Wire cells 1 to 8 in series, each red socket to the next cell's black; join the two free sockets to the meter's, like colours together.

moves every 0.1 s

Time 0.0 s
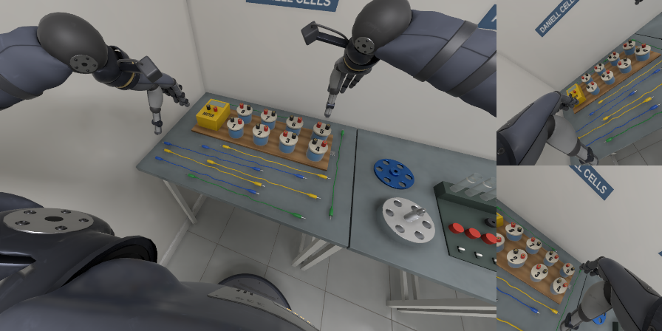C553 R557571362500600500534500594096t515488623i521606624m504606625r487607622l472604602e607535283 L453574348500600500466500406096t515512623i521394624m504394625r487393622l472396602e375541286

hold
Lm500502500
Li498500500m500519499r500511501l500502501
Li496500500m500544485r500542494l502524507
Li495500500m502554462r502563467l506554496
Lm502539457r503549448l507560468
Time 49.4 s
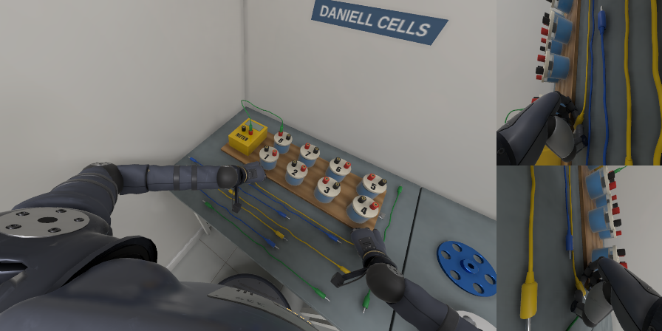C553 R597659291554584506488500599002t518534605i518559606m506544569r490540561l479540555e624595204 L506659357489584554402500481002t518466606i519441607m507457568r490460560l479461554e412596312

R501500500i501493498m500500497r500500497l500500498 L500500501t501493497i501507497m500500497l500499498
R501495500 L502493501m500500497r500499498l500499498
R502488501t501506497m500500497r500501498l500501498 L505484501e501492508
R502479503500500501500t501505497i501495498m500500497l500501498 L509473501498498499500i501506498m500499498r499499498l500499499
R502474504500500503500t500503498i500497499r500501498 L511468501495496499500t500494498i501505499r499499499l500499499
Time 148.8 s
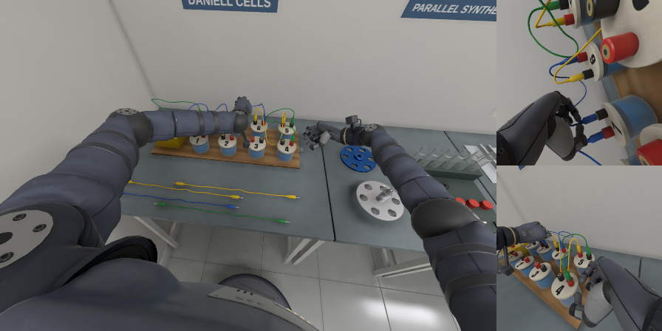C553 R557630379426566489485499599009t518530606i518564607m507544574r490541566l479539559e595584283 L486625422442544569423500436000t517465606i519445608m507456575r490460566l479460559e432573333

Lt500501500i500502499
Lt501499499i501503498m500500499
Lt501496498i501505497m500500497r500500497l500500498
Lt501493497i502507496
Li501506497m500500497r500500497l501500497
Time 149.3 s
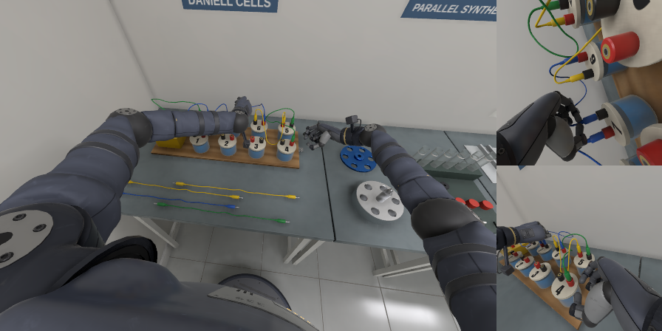C553 R557630379426566489485499599009t518530606i518564607m507544574r490541566l479539559e595584283 L486625422442544569423500436000t518464606i520447608m507456572r490460563l478460558e432573333

L499502500m500500497r500500497
L499505499m500500497r500500497l501499498
L499509499m500500497r500500497l500500498
L498512499i501506497m500500497r500500497l500500498
L497514499
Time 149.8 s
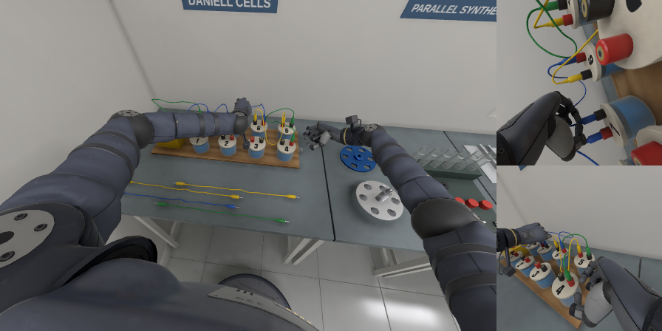C552 R557630379426566489485499599009t518530606i518564607m507544574r490541566l479539559e595584283 L486626423442544569423501436000t517463606i519447608m507456567r490460559l479460554e432574334

L496517498499500500500m500500497r500499498l500499498
L496519498
Lm500500497r499499498l500499498
hold
hold
Lm500499499r500498499l500499499
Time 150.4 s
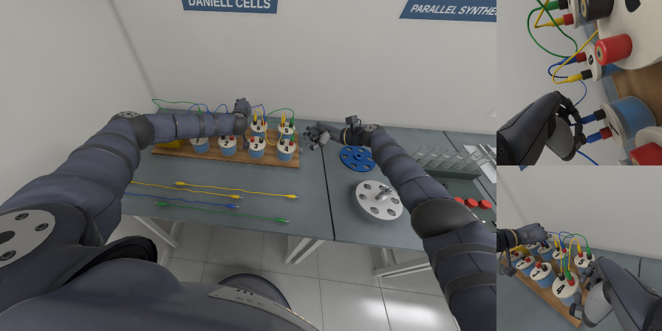C552 R557630379426566489485499599009t518530606i518564607m507544574r490541566l479539559e595584284 L486626423443544569424502436000t517462605i519446607m507455563r490458556l478458551e432575334

hold
hold
R500501503499500500500 L498514499
L499509500e501498501
L499504500
R499501502499500500500 L500500500
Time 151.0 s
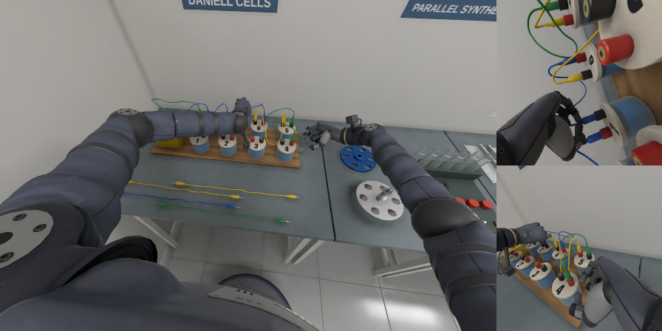C553 R557630379426566489485500599009t518530606i518564607m507544574r490541566l479539559e595584283 L486626422443544569423500436000t517463605i519447608m507455562r490457556l478458551e432573334

L500498501t501498499i500503498m500501503r500501502l500501501
L500498500t501503501i500495499m500502507r500502507l501502505
L503494495t500507502i499490500m500502508r500502506l501503506
R500499500 L506488491t500507502i499490500m499500508l501502506
R500493499 L503481490t500505500r500500502l500501504
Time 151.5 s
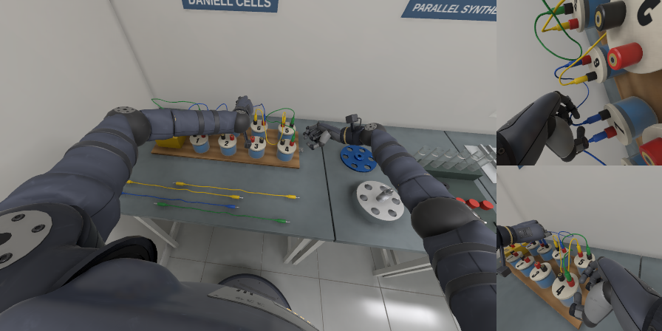C553 R557629379426566488485501599009t518530606i518564607m507544574r490541566l479539559e595584283 L488622419442544569423500436008t518470608i518437607m506457572r490460562l479461558e432572333

R500484498 L495478488t500501499m500499503r500500502l500500502
R498476493500500499500 L483482478499498499500r500500502l500500501
R495472487500501496500 L473488467498496498500r500500502e467490491
R492478480501502491500e536486480 L469496463496492496500r500500502e469492490
R490488475502503486500 L471502464495490495500
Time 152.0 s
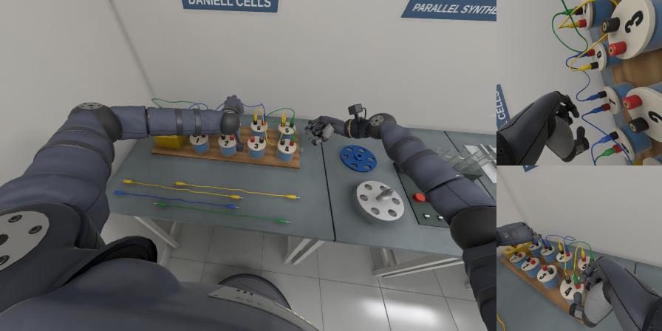C553 R555618373433573491487501599009t518530606i518564607m507544574r490541566l479539559e607579277 L477616405439550562429501430009t518470606i518436607m507456574r490460565l478461559e418567330

R490499473502503483500 L473507467494489495500
R489505474502503482500 L474509469494488495500
R489509475501504482500 L475510470495488494500
R489510476501504482500 L474512469495489494500
R490512476501504482500 L474512469495489494500e482500488
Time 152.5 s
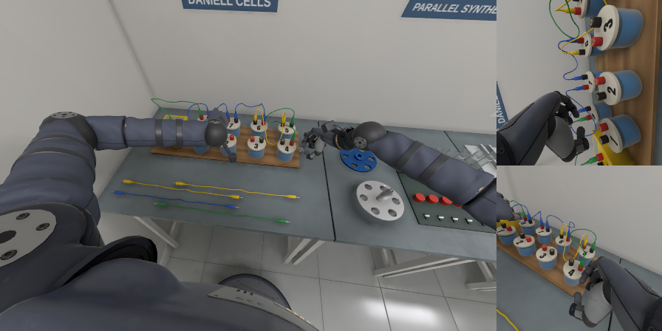C553 R550623359460592497494500600009t518530606i518564607m507544574r490541566l479539559e618569271 L462621387435562544444500417009t518470606i518436607m507456574r490460566l478461559e407568324

R491514477500504482500 L475512470496489494500e482498488
R492515478500504482500 L476513470496489494500e482499487
R491515479500504481500 L476513470496489493500e482499486
R491516479500504481500 L476514470496489493500
R491516480500504481500 L476515471496489493500
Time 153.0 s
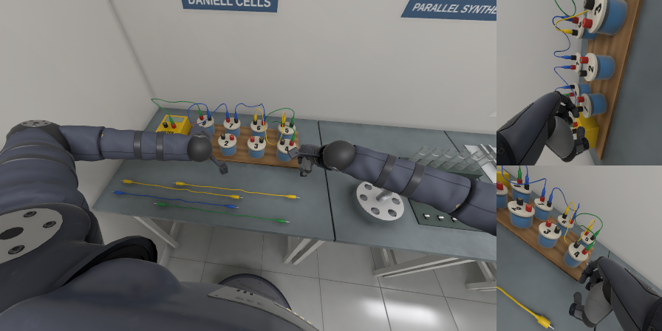C553 R547631347493600500502500600009t518530606i518564607m507544574r490541566l479539559e615569274 L450629370436572527462500408009t518470606i518436607m507456574r490460566l478461559e397567316

R491518480499504482500 L476516471497489493500
R492519481498504482500 L476516471497490493500
R493521482498504481500 L477518472497490493500
R493522484498504481500e472507519 L478520473498489493500
R493524486498503483500e471509517 L478525474498490493500
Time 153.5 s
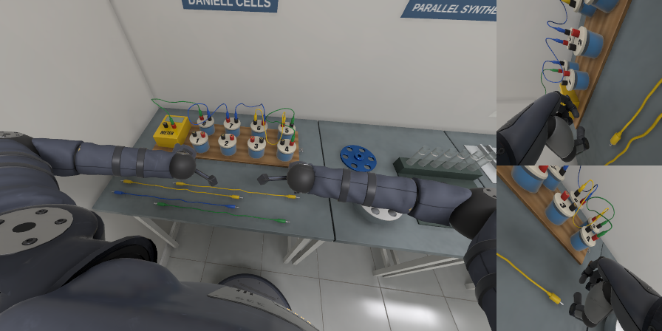C553 R545642338527596497510500600009t518530606i518564607m507544574r490541566l479539559e603573282 L438639354443581512480500402009t518470606i518436607m507456574r490460566l478461559e389567307

R495524489499503485500e473512513 L480527476499491494500
R497522492499502491500 L486526482499494496500
R499516496 L493521490
R500510498 L498513496
R500505499500500500500 L500505499
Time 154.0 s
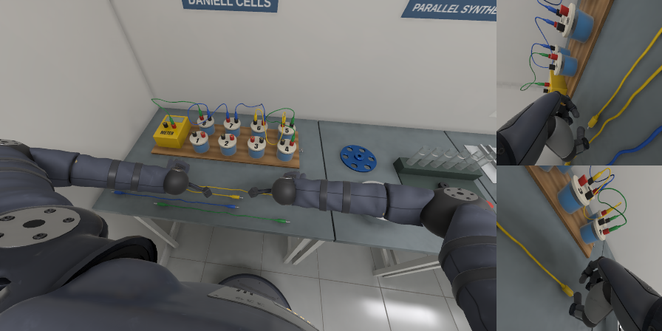C553 R544651335537593495512500599009t518530606i518564607m507544574r490541566l479539559e595579285 L432650347447584507487500401009t518470606i518436607m507456574r490460566l478461559e386568303

hold
R500500500
hold
L500500500
hold
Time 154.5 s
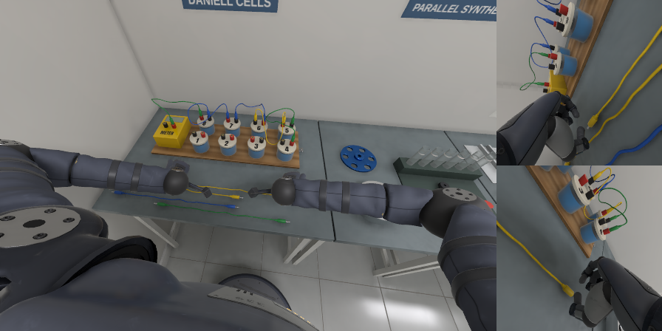C553 R544651335537593495512500599009t518530606i518564607m507544574r490541566l479539559e595579285 L432650347446584507487500401009t518470606i518436607m507456574r490460566l478461559e386568303

hold
R501507499 L501508500
R502514498500499499500 L501516500
R502516497 L500517500500500501500
R500514499 L500514500
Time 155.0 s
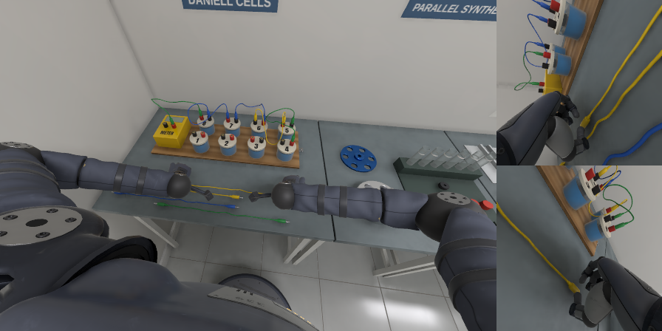C553 R545656334538592496511500599009t518530606i518564607m507544574r490541566l479539559e595581284 L432656347446584507487500401009t518470606i518436607m507456574r490460566l478461559e388571304

R500511500 L500511500
R500508499 L501508500
R500505499 L500505500
R500503500 L500503500
Re499497502
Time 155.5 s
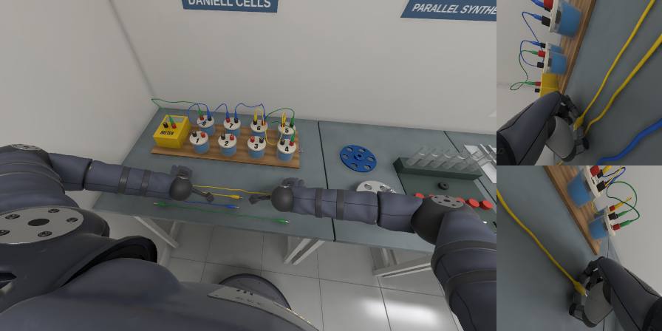C553 R544659334538592496511500599009t518530606i518564607m507544574r490541566l479539559e594583284 L432659348446584507487500401009t517470606i518436607m507456574r490460566l478461559e389573305

Ri500500501
hold
Rt500504500i500497501 Lt500496500i500504501
Ri501496501 Lt500495500
Rt500504500i501495500 Li500505500
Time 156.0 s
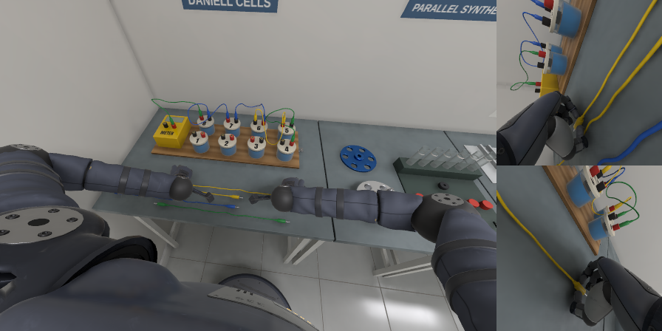C553 R545659334538592496511500599005t518533606i518561608m507544574r490541566l479539559e594582285 L433659348446584507487500401004t517466606i518438608m507456574r490460566l478461559e389573305

Ri501495500 Li501505500
Rt500502500i500495500 Li501505500
Rt500499499i500499499 Lt500502500i500501500
Rt500502498i500497498m500500498r500500498l500500498 Lt501498498i501504498m500500499r500500499l501500499
Rt501506497i501495497m500500497r500500497 Lt501494497i501507497m500500497r500500497l501500497
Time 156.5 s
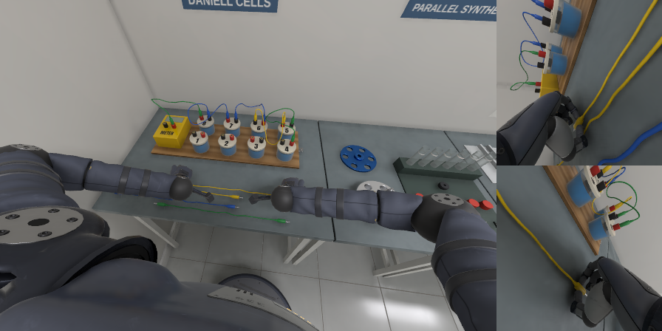C553 R545659334538592496511500599003t518534605i518559607m507544573r490541565l479539558e594583284 L432659348446584507487500401002t517466606i519441607m507456573r490460565l479461559e389573305

Rt501506497m500500497r500500497l501500497 Lt501493497i501508497
Rt501506498i501493498m500500497r500500497 Lm500500497r500500497l501500497
Rm500500497r500500497l501500498 Lt501493497m500500497r500500497
Rt500506498m500500497r500500497l500500498 Lm500500497l500499498
Rt500507497i501493497m500500497r500500497l500500498 Lm500500497r500500497l500500498
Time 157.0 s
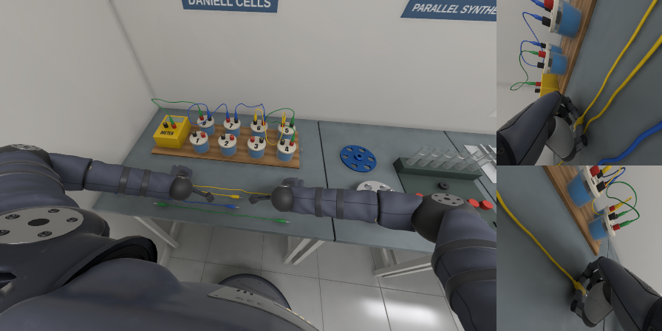C553 R544659334538593496511500599002t518535606i518558607m507544568r490540560l479540555e594583285 L433659348446584507487500401002t517466606i518441608m507456568r490460561l479461554e389573305

R500500500 L500500499
R499494502m500500497r500501497l500501498 L502494501i502508496m500500497r500499497l500499498
R497486506500500501500 L505486504500500499500e500493503
R495477510501502503500t501504498i501495497m500500497l500501498 L509477509500501497500t501495497i501506497m500500497
R494473512501504506500t501502499i501496498m500501498r499501499 L512472511499502494500t500497499i500504499m500499498r499499499l500499499
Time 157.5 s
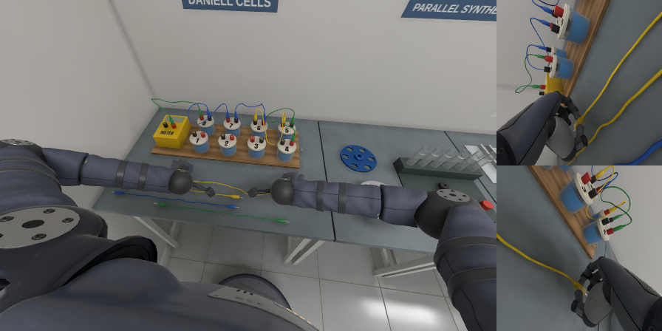C553 R543652337535594496513500599002t518535606i518558608m507544563r490541557l479541552e594580285 L435652350449585507486500401002t518466606i519442608m507456564r490459557l479460552e389570305

R494473513502506511500m500501500 L512472511498504489500m500499499r499498499
R495475512503508515500r500501500 L511474510497505485500i500504498m500500501r500499500l500499500
R496477511503509516500m500500502r500501501l500500501e512493496 L511476510496506483500
R495478512504509516500 L511477510496506483500
R495479513505509516500 L511478510496505483500t501496498i501504498
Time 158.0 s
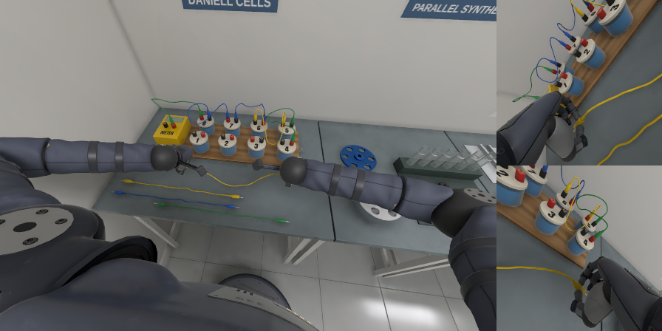C553 R539640344508600498528500596002t518534606i519558608m507545565r490542558l478541552e599577284 L443639356475597505477499403002t517466607i518442608m507456565r490458557l478458552e382560299

R494480513505510516500 L512479511496505484500
R494480513506510516500 L513480512496506484500l500501501
R493480514507509516500 L513480513495506484500t500496498
R493481515507509516500 L513481513494505484500
R493483515508509515500 L515482514494505484500
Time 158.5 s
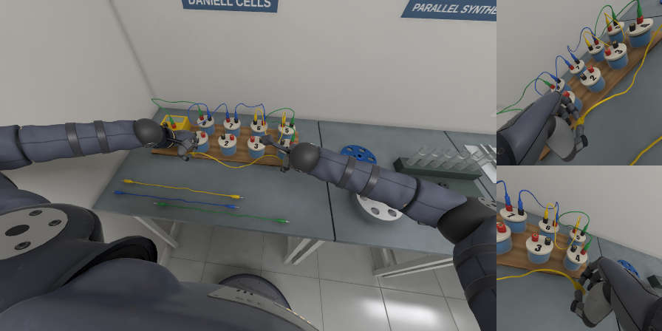C553 R534629352479597510545500590002t518534606i519558608m507545565r490543558l478541552e602579281 L451629362504600497467499406002t518466606i519442608m507456565r490458557l478459553e379554295

R492484516508509515500e500505497 L515484515494505484500
R492485517509509515500e498505499 L516485515494505484500
R491486519509510514500 L517487516494506484500
R490488519510510514500 L518489516493506484500
R490490520510509514500 L518491517492505484500
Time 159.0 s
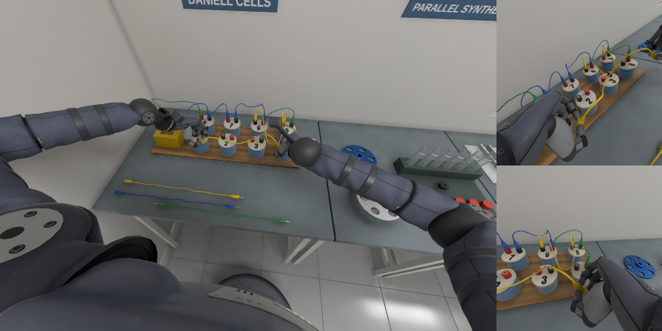C553 R528621362457585531560500580002t518534606i519558608m507545565r490543558l478541552e600583280 L461621370532593484457499410002t518466606i519442608m507456565r490458557l478459553e381555299

R490493521511509513500t500503499 L519493517492505485500
R489496521511509513500 L520497517492506485500
R489499521512509512500 L520499518492506485500e518514521
R489500522512510512500 L520500518492505485500
R489501522513510512500e478516500 L521500518492505485500
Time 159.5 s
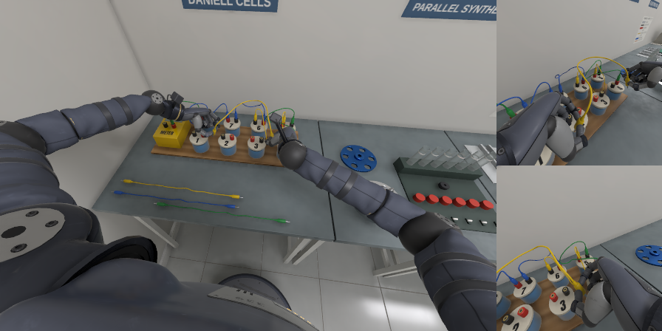C553 R522619375447565555573500569002t518534606i519558608m507545565r490543558l478541552e592592279 L472619380553578467448500415002t518466606i519442608m507456565r490458557l478459553e390562309

R489502522513509511500 L520503517491506486500
R489504522513509510500t500504499i500495498m500500499r500500499 L520503518491506486500
R489507523513510510500i501494497l500501499 L522506520490505487500
R488509523513509509500t500506498m500500498 L522509520491504488500
R490513518509505506500t501507497i502493496r500501499e472507503 L517512515494503492500
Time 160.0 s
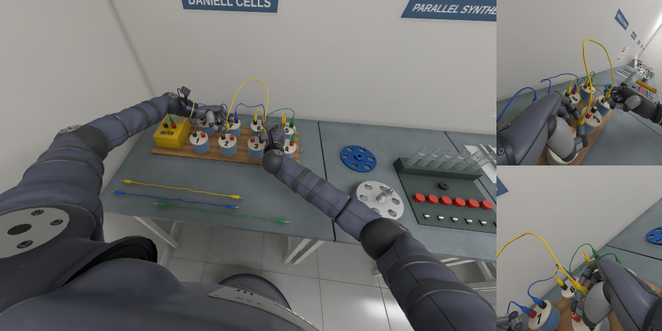C553 R515622388448540576582500557002t517534606i519558608m507545563r490542557l478542552e576601279 L484622389566556450440500420002t518466606i519442608m507456565r490458557l478459553e409576322

R494514511e485499506 L511514509e526516509
R498509505501501501500t501506497i501494496e495495506 L505510504500500499500
R499503501t501503499i500496498e499495505 L502505501
Rm500500501e500496503
Rt500502499r500499501
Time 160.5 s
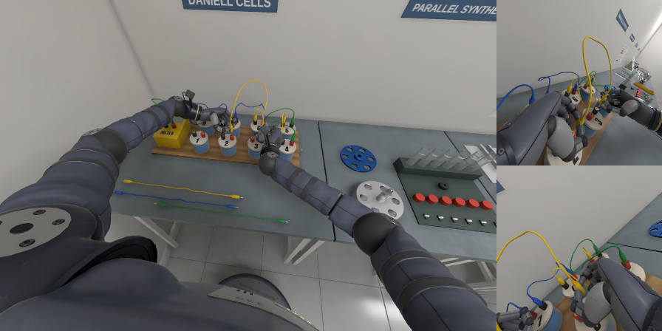C553 R514625390448538577583500556002t518534606i519558608m507545563r490543556l478542551e572599282 L486625391567554449439500421002t518466606i519442608m507456565r490458557l478459553e416580324

Rm500500502l501499501
Rt500503499
hold
hold
hold
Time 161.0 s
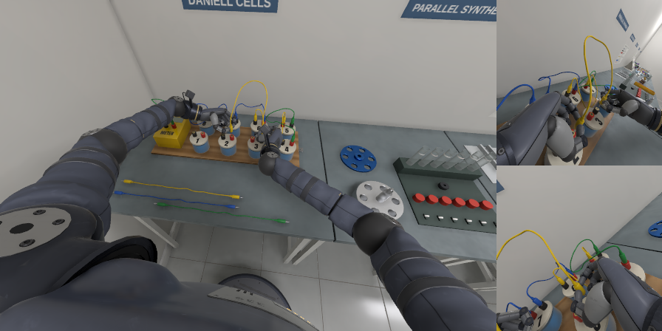C553 R514625390448538577583500556003t518534606i519558608m507545565r490542558l478541552e572599282 L486626391567555449439500421002t518466606i519442608m507456565r490458557l478459553e416580324

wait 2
R501504500 L501503501
R501507500t501504498i501495497m500500499 L501505501t501495498i501505497l501499499
R500507500t501505498r500501499l500501499 L501505501m500499499r500499499
R500504500500500499500m500500498 L500504500l500499499
R500503499 L500503500m500500498
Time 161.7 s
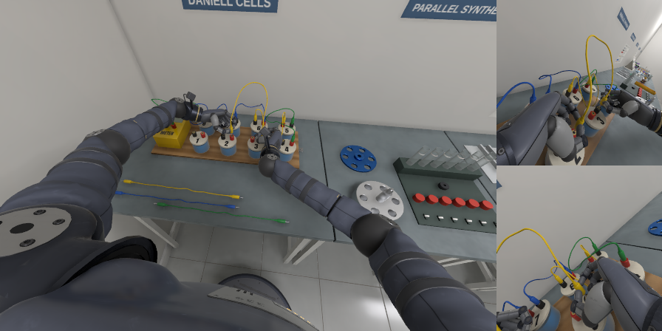C553 R514628390448538577583500556002t518534606i519558608m507545564r490543557l478542552e571600281 L486628392567555449439500421003t518466606i519442608m507455564r490457557l478458552e418581325

R500503499 L500503500
R500503500 L501502500
R500502500 L501502499
L500501500
hold
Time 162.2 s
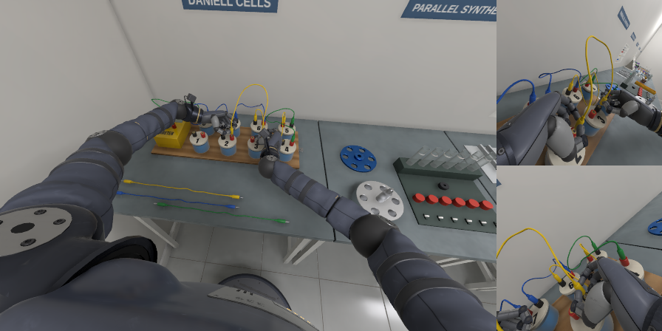C553 R514629390449538577583500556002t518534606i519558608m507545563r490543557l478542551e571601281 L486629392567555449439500421002t518466606i519442608m507455563r490457557l478458552e419582325

hold
hold
hold
R501501500t501508497i501492496 L500501499t500492496i501507496m500500501
Rt501510496i501490494 Lt500490495i501509495
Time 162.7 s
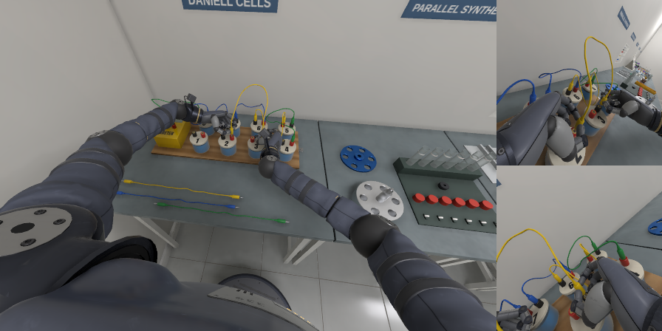C553 R515629390449538577583500556002t518534606i519558608m507545563r490543557l478542551e571601281 L486629392567555449439500421002t518466606i519442608m507455563r490457557l478458552e419582325

R500503499 L499503500
R500505499r499500499 L499505500t501489495m500499499r499500499
R499508499t501511495i502489493 L499508499t501488494i502511494
R498510499t501513494i503487492 L499510498t501486493i503513493
R498511500t501515493i503485491 L499512498t500484491i503514491
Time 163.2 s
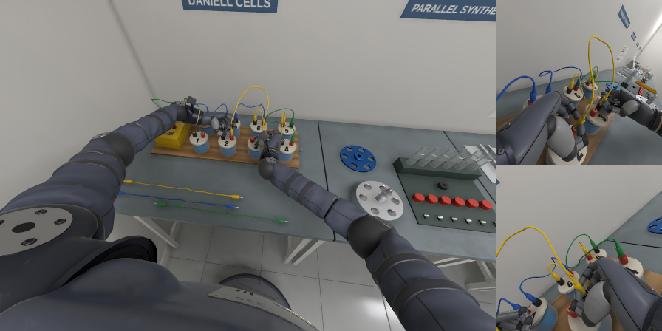C553 R514631391449538577583499556001t519535606i518558608m507545563r489543556l478542551e569601281 L485631392567555450439501420002t519466606i518442608m507454562r489457556l478458551e420583325

R498512499t502517491i504483489 L499512498t501482489i504516489e504509498
R498514498t501518490i504482487 L498514498t500481488i504518488
R498516499t501519488i504480485 L498516498t500479487i504520487
R498514499t501519489 L498513499t500480488i505521486
R499511499i504479485 Ll500500499
